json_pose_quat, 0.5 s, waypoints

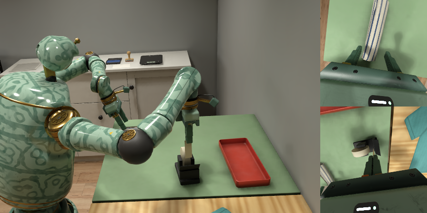R 486 -422 174, 0 -1 -100, -38 -92 1, 1. L 438 17 67, 34 -20 -92, -51 -86 0, 66. Base. Camera -71 -1230 738, 45 80 -41, 86 -51 -5
{"right": {"position": [0.486, -0.422, 0.174], "rotation": [0.005, 0.981, -0.194, 0.002], "gripper": 0.001}, "left": {"position": [0.438, 0.017, 0.067], "rotation": [0.052, 0.944, -0.260, 0.196], "gripper": 0.066}, "base": [0.000, 0.000, 0.000]}

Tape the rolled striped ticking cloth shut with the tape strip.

{"right": {"position": [0.492, -0.361, 0.202], "rotation": [0.021, 0.979, -0.203, -0.004], "gripper": 0.000}}
